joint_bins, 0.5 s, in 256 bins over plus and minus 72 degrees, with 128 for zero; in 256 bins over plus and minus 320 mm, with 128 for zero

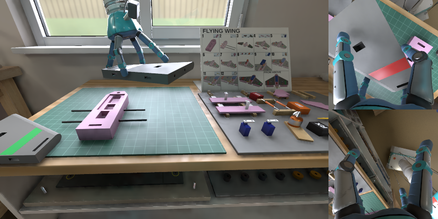R joints 118 70 -109 119 -68 69 94, 403 -244 194, 0 1 -100, -84 55 0, 126, tips 0 -70 123, 91 0 113, 0 69 123, -92 0 112. L joints 76 86 -72 111 -72 73 -120, 428 334 155, 2 -23 -97, -94 -34 6, 99, tips 0 57 124, 88 0 115, 0 -55 124, -88 0 115. Torso joints 410. Base. Head 34 28. Camera 156 51 230, 73 50 -47, 57 -83 0

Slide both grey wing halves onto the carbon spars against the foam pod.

128 127 128 127 127 128 128 254 128 128 128 128 128 128 128 128 128 128 128 128 128 128 128 127 128 128 128 171 128 128 128 128 128 128 128 128 128 128 128 128 128 92 121 145 128 128
